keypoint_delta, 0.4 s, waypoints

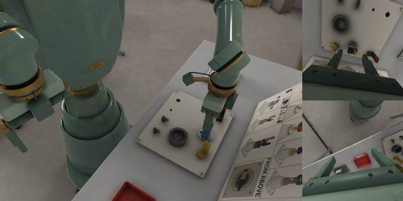R -215 409 287, 0 100 0, 70 0 71, 110. L 176 542 418, 0 100 0, 50 0 87, 60. Base. Camera 635, 0 74 67, 100 0 0

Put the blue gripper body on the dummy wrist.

R500500500 L501552499500501496501501506 B500500500
